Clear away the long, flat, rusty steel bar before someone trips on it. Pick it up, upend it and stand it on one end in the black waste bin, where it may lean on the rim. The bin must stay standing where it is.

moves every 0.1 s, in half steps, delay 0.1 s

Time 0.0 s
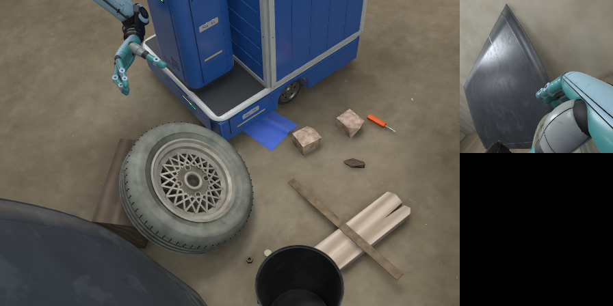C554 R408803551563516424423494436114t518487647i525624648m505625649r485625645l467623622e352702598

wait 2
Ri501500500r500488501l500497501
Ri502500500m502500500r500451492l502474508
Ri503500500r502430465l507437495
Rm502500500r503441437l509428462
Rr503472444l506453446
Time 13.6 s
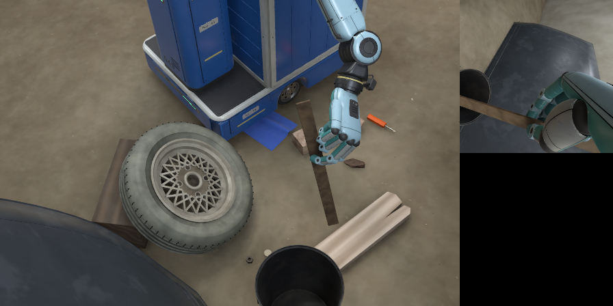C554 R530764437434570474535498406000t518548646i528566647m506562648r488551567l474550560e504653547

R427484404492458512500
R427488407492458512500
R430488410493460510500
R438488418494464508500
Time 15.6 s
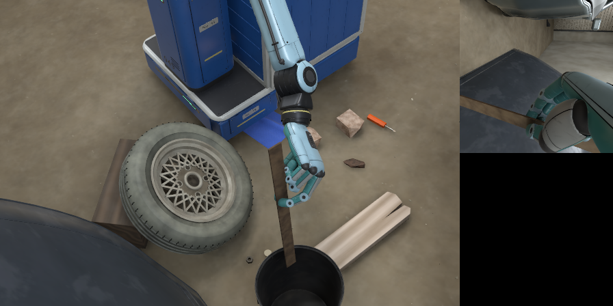C554 R510760408442558443570500429000t519548646i528566647m509562648r488551567l474550560e483652535

R516586518488500508500
R515604519490500507500
R511618517491500505500
R504620513
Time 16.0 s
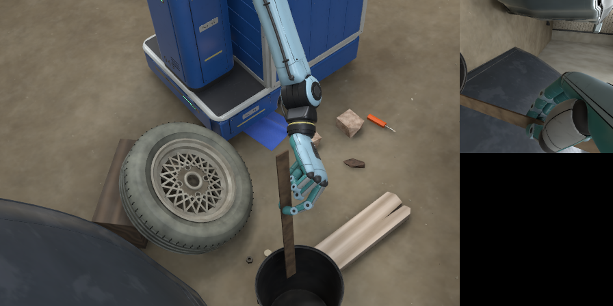C554 R512775411440553440570498429000t519548646i528566647m509562648r488551567l474550560e488661532

R501626510
R498626510499500501500
R497626508
R495628510
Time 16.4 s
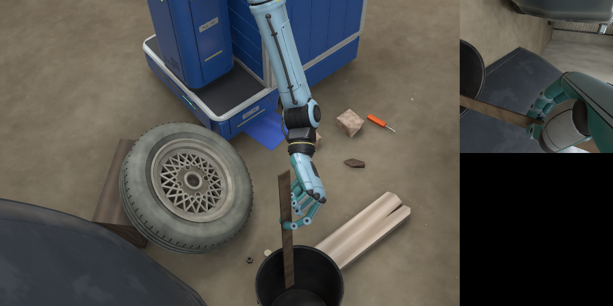C554 R512796412439551439570498428000t519548646i528566647m509562648r488551567l474550560e492676527

R497626508
R495622510i498493497m496483490
R495616510
R494604511
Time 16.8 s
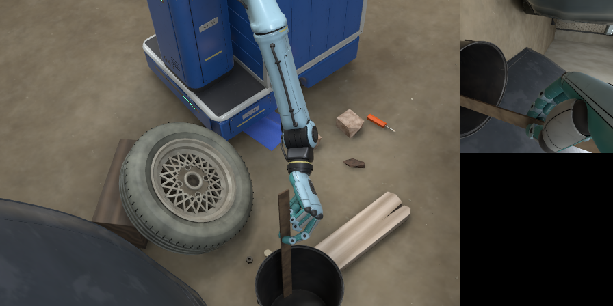C554 R511820414439551439570498428000t519548646i527566647m509562648r488551567l474550560e494698523

R494594511
R494580511
R494570511
R495556507
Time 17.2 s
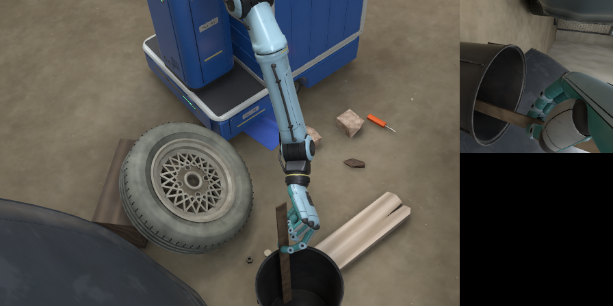C554 R510834415439551439570498428000t519548646i527566647m509562648r488551567l474550560e495709523

R495540507499500499500
R492524512494500497500
R486512524492500494500
R480512535490498493500
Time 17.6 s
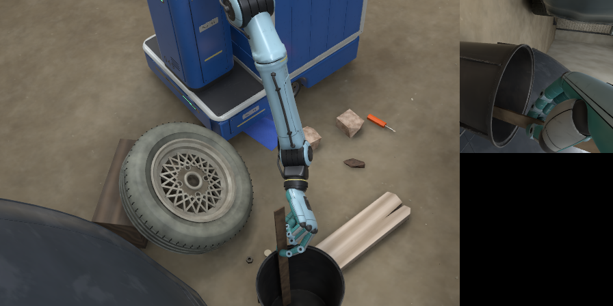C554 R509840416440551438570496428000t518548646i527566647m509562648r488551567l474550560e494716523

R477510535490500493500
R483510526493500495500m496482489e500500494
hold
hold
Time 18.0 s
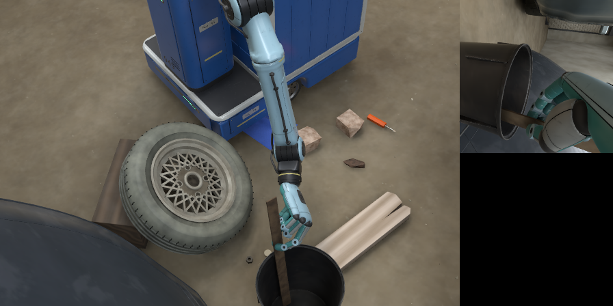C554 R506841421442549435570490429000t518548646i527566647m508562648r488551567l474550560e494715522

hold
hold
hold
R497506503t499520491i500495498m498487493
R496506504t499506498i500499500m499496498
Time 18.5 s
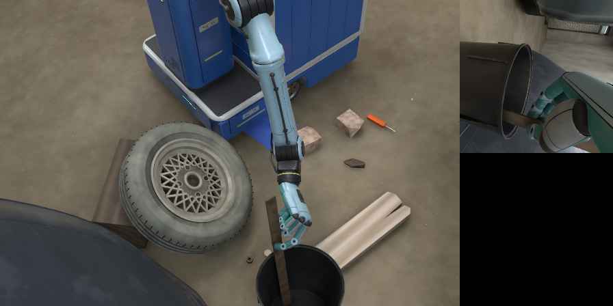C554 R506841421442549435570489429000t517548646i527566647m508562648r488551567l474550560e494715522

R495504507t500499500i500501500m501500500
R495502507m502501500
R495502507t501500500i500501500m501501500
R497502506t501500500i500501500m500501500
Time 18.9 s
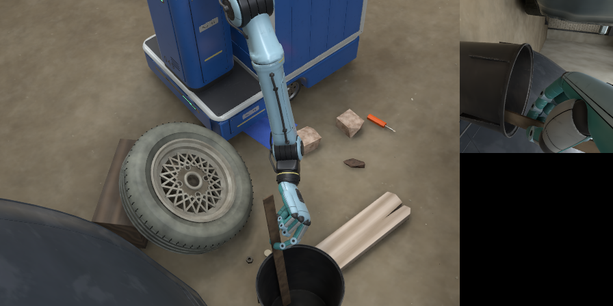C554 R506842422442549436570490429002t517545647i527567647m508563648r488551567l474550560e494715522

R497500506t501498499i500503500m500503499
R503496506t501492500i500509501m500510500r500499502l500499502
R514488515t501486501i501514502m500515501r500500505l501498506
R526478522t500482501i501516502m500516501r500498505l501498504
